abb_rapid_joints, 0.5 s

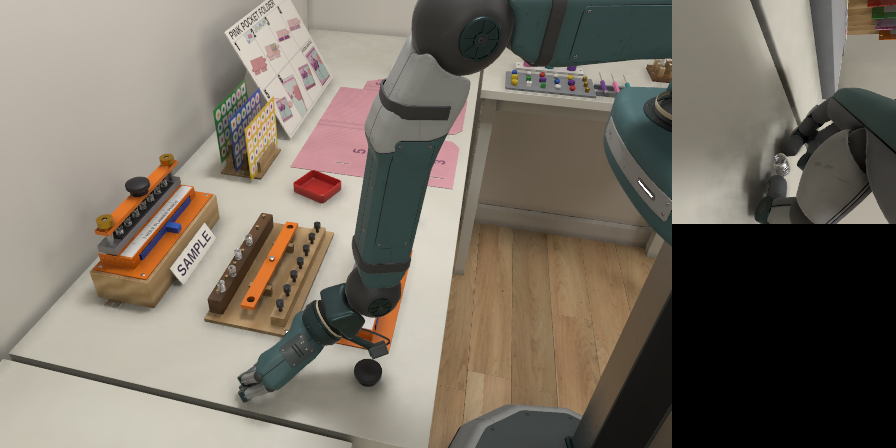R joints -16 79 95 -47 -56, 627 141 801, 56 -36 -74, 54 84 0, 13, tips 17 28 107, 18 67 107, 6 44 74. Torso joints 801. Base. Camera 469 657 1486, 6 -79 -60, -100 -8 0
MoveAbsJ [-15.9,78.6,95.3,-47.5,-56.2], vmax, fine, tool0;
g_MoveTo 12.5;
Set_thumb [17.1,27.6,106.6];
Set_index [17.6,66.7,107.4];
Set_middle [6.4,43.6,74.3];
Set_torso [801.1];
Set_base [0.0,0.0,0.0];

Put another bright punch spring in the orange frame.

g_MoveTo 2.6;
Set_thumb [17.1,32.7,106.6];
Set_index [18.7,56.4,108.3];
Set_middle [6.3,43.9,73.9];
